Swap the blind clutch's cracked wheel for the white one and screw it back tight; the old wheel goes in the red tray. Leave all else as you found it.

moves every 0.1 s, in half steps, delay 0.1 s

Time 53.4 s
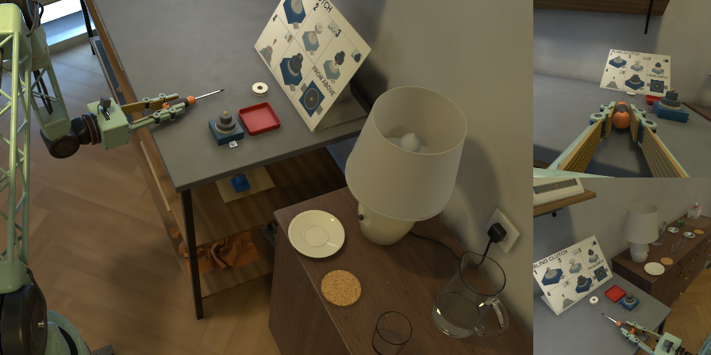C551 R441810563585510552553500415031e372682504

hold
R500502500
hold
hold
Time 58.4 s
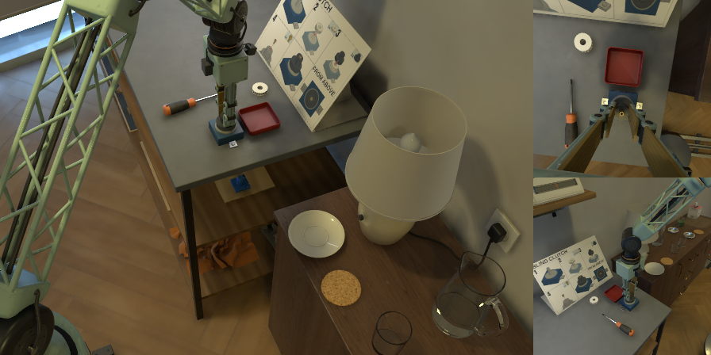C551 R481796543499600500539500408031e446630465

R500500500500500500493
R500500500500500500504
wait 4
R500488500
R500474500
R500456500
R497448499
R486448482
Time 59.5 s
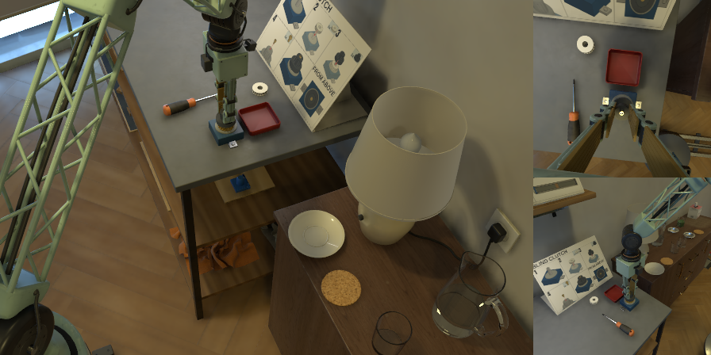C551 R481791543500600500539500408031e445627463

R471460460
R457494442
R446530433
R446556433
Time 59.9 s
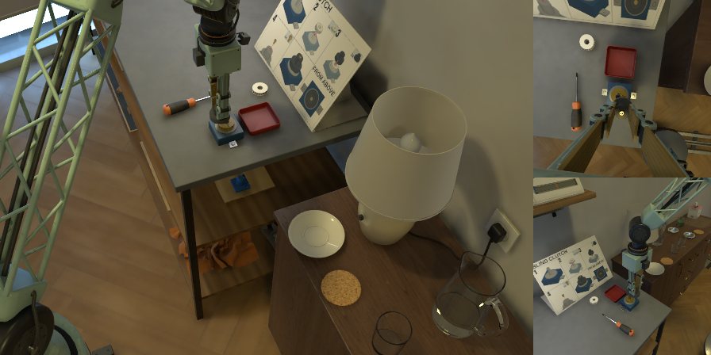C551 R474785534500600501539501408031e439617455

R452560437
R465554452498500501500
R476550469
R486542482
